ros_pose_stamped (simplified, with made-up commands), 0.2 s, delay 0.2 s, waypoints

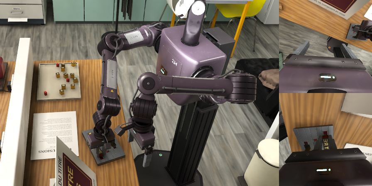R 493 90 856, 0 0 -100, 100 -1 0, 21. L 457 334 1126, 0 0 -100, 0 -100 0, 110. Base. Camera 881 973 2029, -41 -65 -64, -89 45 10
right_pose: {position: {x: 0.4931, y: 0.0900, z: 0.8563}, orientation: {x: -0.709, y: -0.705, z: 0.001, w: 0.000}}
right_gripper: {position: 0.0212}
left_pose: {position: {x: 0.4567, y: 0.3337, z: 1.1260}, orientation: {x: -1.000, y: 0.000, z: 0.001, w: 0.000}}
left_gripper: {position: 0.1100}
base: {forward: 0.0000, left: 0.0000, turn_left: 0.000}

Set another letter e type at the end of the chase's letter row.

right_pose: {position: {x: 0.4932, y: 0.0895, z: 0.8512}, orientation: {x: -0.713, y: -0.701, z: 0.002, w: 0.000}}
right_gripper: {position: 0.0332}
left_pose: {position: {x: 0.4568, y: 0.3331, z: 1.1261}, orientation: {x: -1.000, y: 0.000, z: 0.001, w: 0.001}}
base: {forward: 0.0003, left: 0.0001, turn_left: 0.000}
